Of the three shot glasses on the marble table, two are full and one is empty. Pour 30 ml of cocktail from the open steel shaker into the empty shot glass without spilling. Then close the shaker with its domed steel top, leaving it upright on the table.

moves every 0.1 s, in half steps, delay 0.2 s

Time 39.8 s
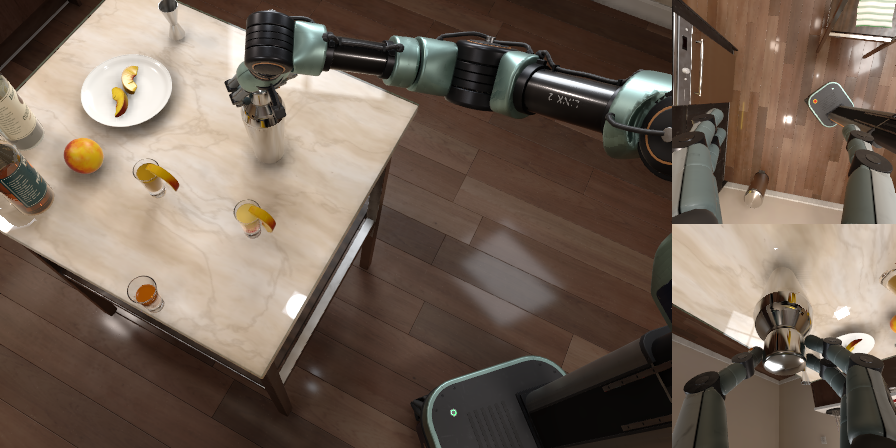C565 R469708415482591538410500457044t500469645i512531647m488529646e558669392 L589631186475597500538509592126t500575645i512426647m488426647e676597162

R504476499
R503464496
R503450494
R506436491m500502500
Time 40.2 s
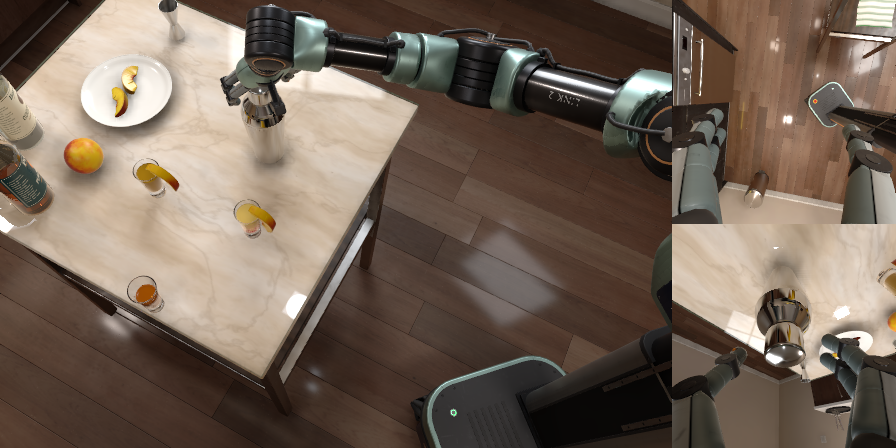C565 R469705414482590538410500457085t500448646i512551647m488550647e558668393 L590631186475597500538510592126t500575645i512426647m488426647e676597162

R509430485
R510434481
R510436480
R510446481
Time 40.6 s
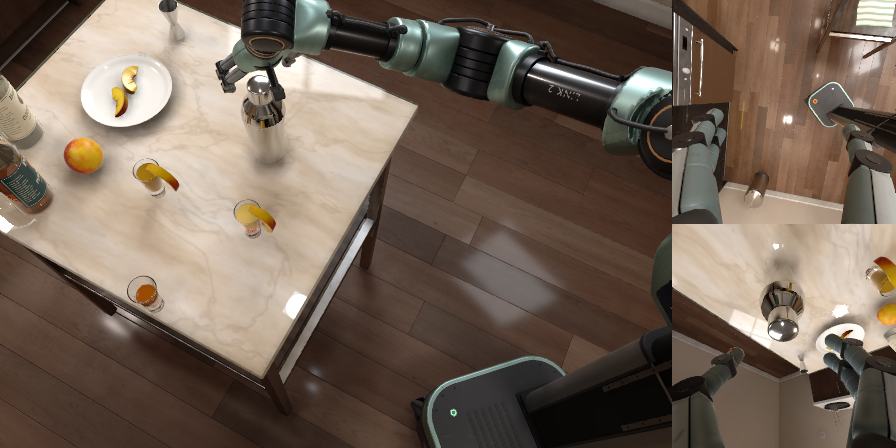C565 R470692412482590539410500457089t500446645i512553647m488553647e556665394 L589631186475597500538510592126t500575645i512426647m488426647e676597162

R507458483
R507474487
R505486493
hold
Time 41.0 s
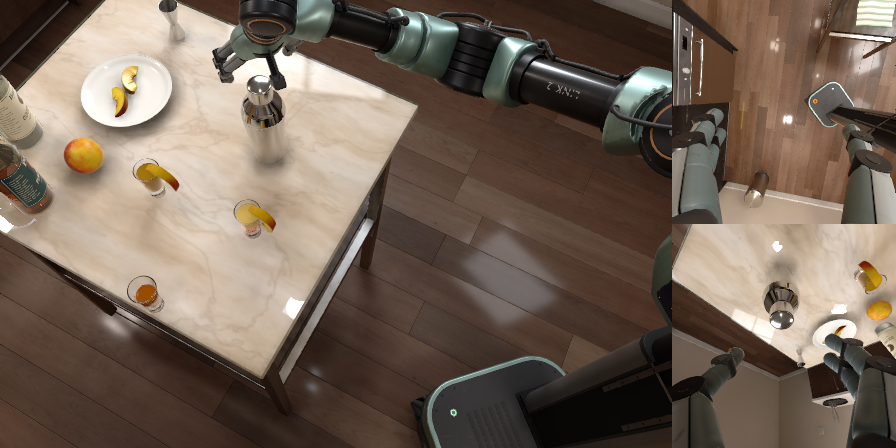C565 R471682408482590539410500457089t500446645i512553647m488553647e554662393 L590631186475597500538510592126t500575645i512426647m488426647e676597162

hold
hold
hold
hold
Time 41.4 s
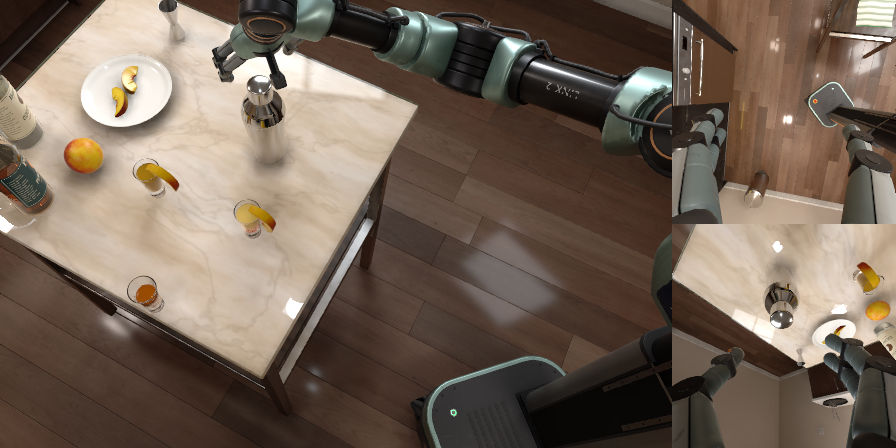C565 R471680407482590539410500457089t500446645i512553647m488553647e553662393 L590631186475597500538510592126t500575645i512426647m488426647e676597161

hold
hold
hold
hold
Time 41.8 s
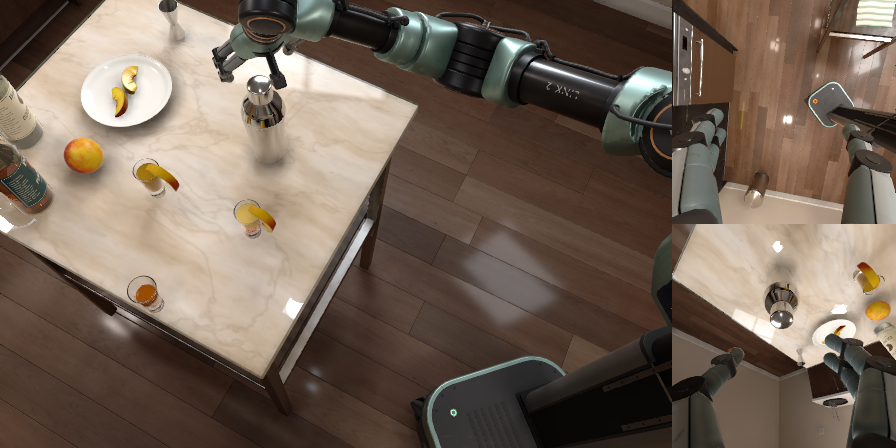C565 R471680407482590539410500457089t500446645i512553647m488553647e553662393 L590631186475597500538510592126t500575645i512426647m488426647e676597161

hold
hold
hold
hold
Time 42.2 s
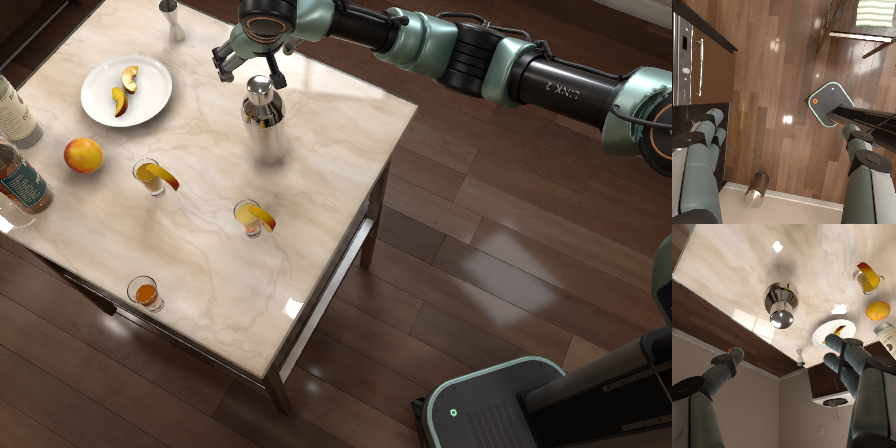C565 R471680407482590538410500457089t500446645i512553647m488553647e553662393 L590631186475597500538509592126t500575645i512426647m488426647e676597161

hold
hold
hold
hold
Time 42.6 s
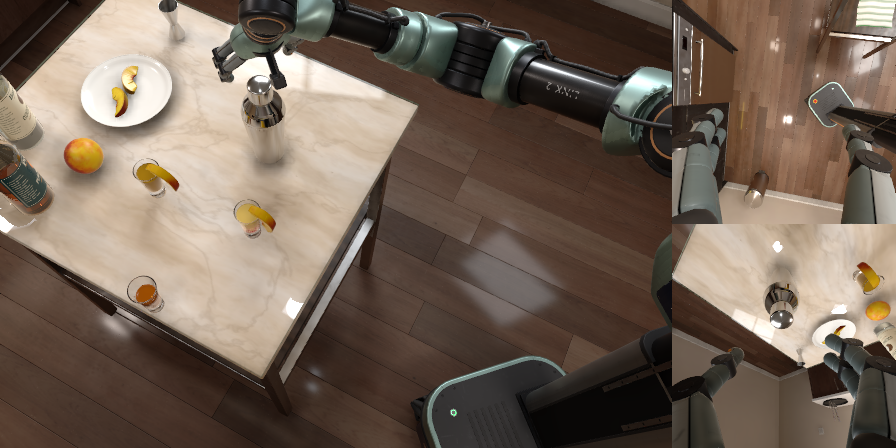C565 R471680407482590538410500457089t500446645i512553647m488553647e553662393 L590631186475597500538509592126t500575645i512426647m488426647e676597161

done
